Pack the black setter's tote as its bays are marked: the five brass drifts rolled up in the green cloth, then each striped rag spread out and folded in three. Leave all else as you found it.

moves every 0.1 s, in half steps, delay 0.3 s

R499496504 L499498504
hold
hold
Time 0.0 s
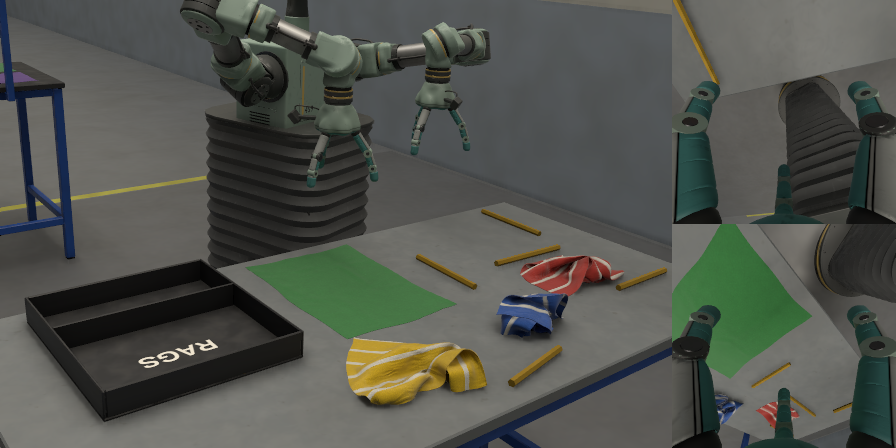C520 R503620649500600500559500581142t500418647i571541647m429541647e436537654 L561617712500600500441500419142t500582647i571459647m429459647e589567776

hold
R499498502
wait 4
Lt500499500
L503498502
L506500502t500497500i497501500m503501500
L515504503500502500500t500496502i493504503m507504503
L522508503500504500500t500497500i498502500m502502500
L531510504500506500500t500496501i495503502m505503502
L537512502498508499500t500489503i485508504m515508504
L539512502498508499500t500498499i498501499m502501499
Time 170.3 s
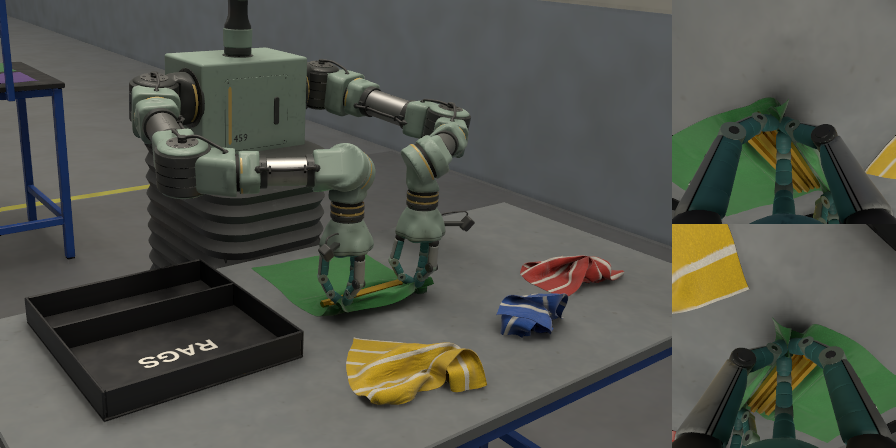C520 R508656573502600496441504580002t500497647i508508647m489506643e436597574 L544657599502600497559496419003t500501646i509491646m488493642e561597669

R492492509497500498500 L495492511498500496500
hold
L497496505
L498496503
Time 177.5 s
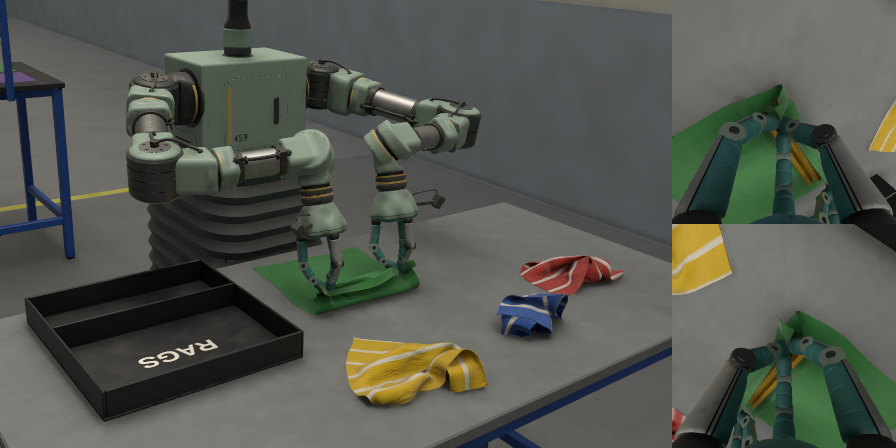C520 R500654584517596477443529577002t500497647i508508647m489506643e425599571 L536654610516596476557471423003t500501646i509491646m488493642e569598680

R485502519493500493500e495490497 L484500521492500495500e505490508
R487500516493500496500 L489500517493500496500e506488506
R490498512495500497500 L491500513495500497500e502498504
hold
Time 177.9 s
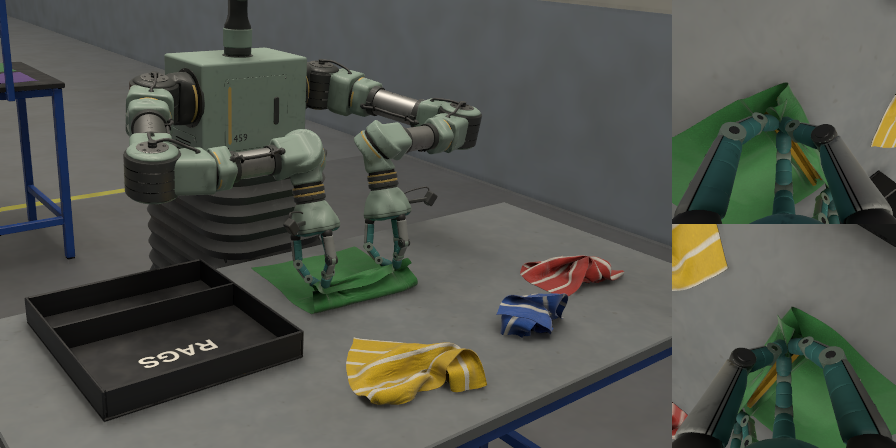C520 R498654587520594473444534576002t500497647i508508647m490506643e424598570 L534654613520594473556467424003t500501646i509491646m488493642e569598681

R497498505
hold
hold
hold
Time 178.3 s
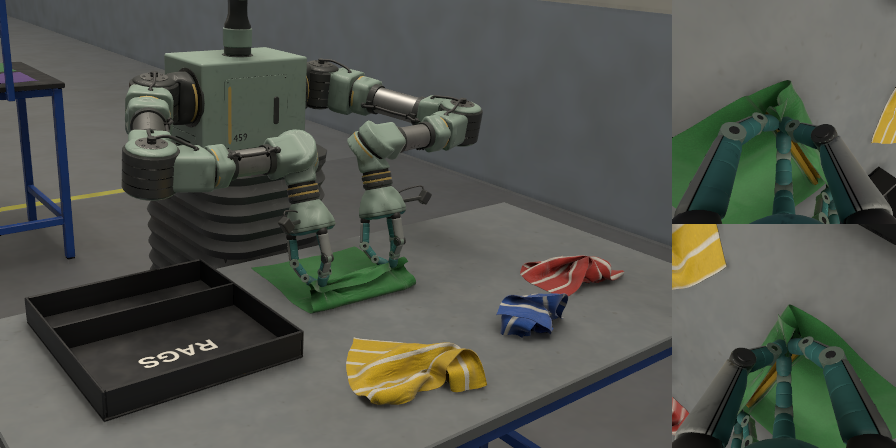C520 R497654589523593470445537575002t500497647i508508647m490506643e423597570 L532654615522593470555463425003t500501646i509491646m488493642e570597681

hold
hold
hold
hold
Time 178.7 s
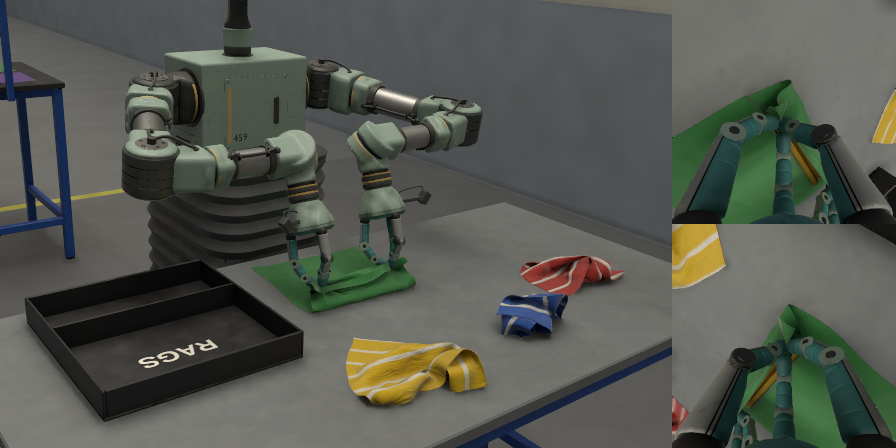C520 R497654589523593470445537575002t500497647i508508647m490506643e423597570 L532654615522593470555463425003t500501646i509491646m488493642e570597681

hold
hold
hold
hold
